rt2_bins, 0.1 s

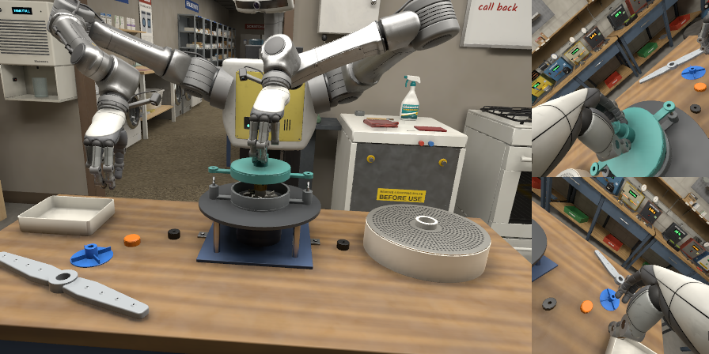R 580 -316 963, 0 0 -100, 100 0 0, 43, tips 14 21 134, 26 81 136, 7 80 135, -11 44 72. L 552 5 1025, 0 0 -100, -99 12 0, 23, tips 15 -29 134, 26 -68 135, 7 -68 135, -11 -45 61. Base. Camera 1382 57 1245, -95 -5 -31, -6 100 4

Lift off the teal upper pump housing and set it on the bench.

0 128 128 128 128 128 128 149 128 128 128 128 128 128 128 128 128 128 128 128 128 128 129 128 128 128 235 128 128 128 128 128 128 128 128 128 128 126 128 128 128 128
